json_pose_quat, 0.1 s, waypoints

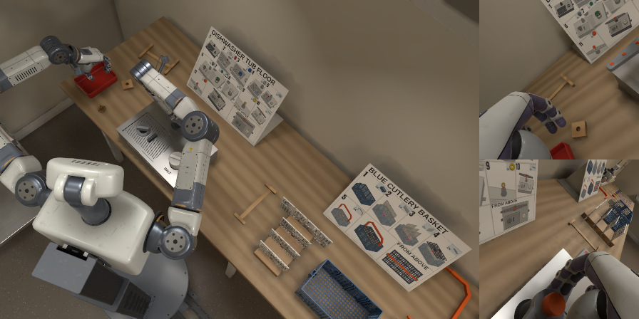R 554 7 169, 0 0 -100, -16 -99 0, 38, tips 15 20 124, 24 74 126, 6 74 125, -10 41 64, -22 40 57. L 577 330 218, 0 0 -100, -88 47 0, 46, tips 15 -16 124, 24 -78 125, 6 -77 125, -10 -40 66, -21 -39 59. Base. Camera -139 -394 1478, 41 7 -91, 34 -94 8
{"right": {"position": [0.554, 0.007, 0.169], "rotation": [0.001, 0.997, -0.078, 0.001], "gripper": 0.038, "thumb": [0.015, 0.020, 0.124], "index": [0.024, 0.074, 0.126], "middle": [0.006, 0.074, 0.125], "ring": [-0.010, 0.041, 0.064], "little": [-0.022, 0.040, 0.057]}, "left": {"position": [0.577, 0.330, 0.218], "rotation": [0.002, 0.516, -0.857, 0.001], "gripper": 0.046, "thumb": [0.015, -0.016, 0.124], "index": [0.024, -0.078, 0.125], "middle": [0.006, -0.077, 0.125], "ring": [-0.010, -0.040, 0.066], "little": [-0.021, -0.039, 0.059]}, "base": [0.000, 0.000, 0.000]}

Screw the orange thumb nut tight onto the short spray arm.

{"right": {"position": [0.554, 0.006, 0.169], "rotation": [0.001, 0.991, 0.135, 0.002], "gripper": 0.039, "ring": [-0.010, 0.041, 0.066], "little": [-0.021, 0.040, 0.059]}, "left": {"position": [0.577, 0.329, 0.218], "rotation": [0.001, 0.513, -0.859, 0.000], "index": [0.024, -0.077, 0.125], "middle": [0.006, -0.078, 0.125], "little": [-0.021, -0.039, 0.058]}, "base": [0.000, 0.000, -0.001]}
